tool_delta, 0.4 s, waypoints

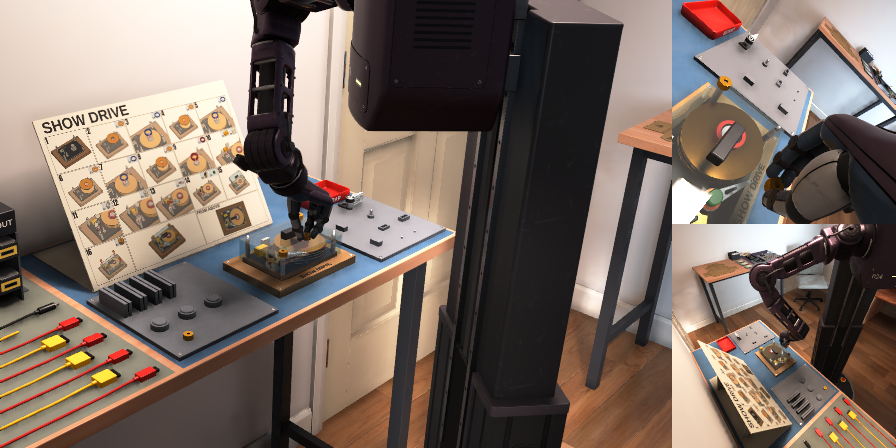R -16 660 1408, 1 100 0, 73 -1 69, 9, tips 13 28 104, 21 49 106, 6 50 105, -8 36 47, -18 35 43. Base. Camera 754, 2 41 91, 100 -6 0

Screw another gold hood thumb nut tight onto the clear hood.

R515579503500501482491t501513496i499494498m500493497r500500500l500500500 B500500500
